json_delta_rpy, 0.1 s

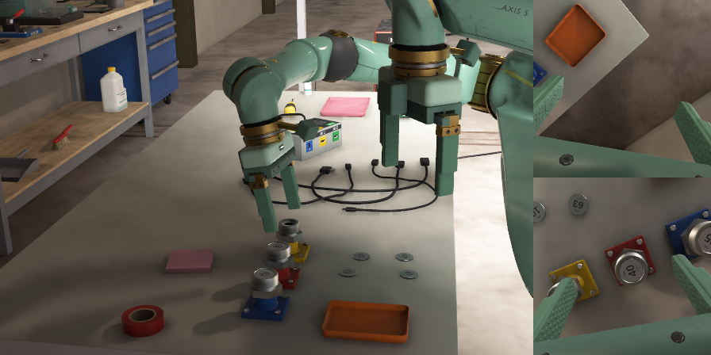R 592 -128 118, -14 16 -98, 69 72 2, 95. L 540 174 273, 0 0 -100, 0 100 0, 110. Camera 1030 935 582, -34 -88 -33, -93 37 -4

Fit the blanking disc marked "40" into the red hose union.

{"right": {"position": {"x": -3.8, "y": -1.2, "z": 11.5}, "grip": 1.00}}
